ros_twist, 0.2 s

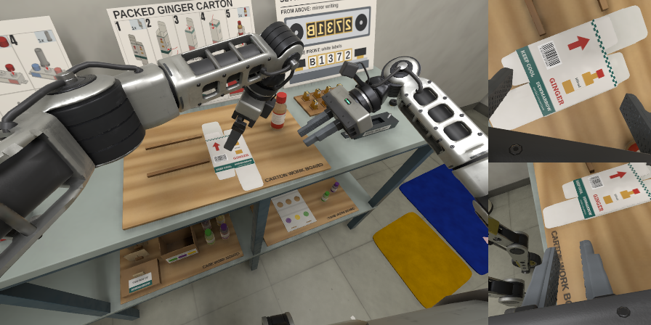R 447 -211 108, -7 81 -58, 100 9 0, 22. L 503 -56 104, 16 34 -93, 91 -42 1, 110. Base. Head -9 51. Camera 115 -12 452, 62 -10 -78, -16 -99 0

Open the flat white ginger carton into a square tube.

right_twist: {linear: {x: -0.001, y: 0.094, z: -0.195}, angular: {x: 0.05, y: -0.03, z: 0.32}}
right_gripper: {position: 0.022}
left_twist: {linear: {x: 0.000, y: 0.000, z: 0.000}, angular: {x: 0.00, y: 0.00, z: 0.00}}
left_gripper: {position: 0.110}
cmd_vel: {linear: {x: 0.000, y: 0.000}, angular: {z: 0.00}}
head: {pan: 0.00, tilt: 0.00}
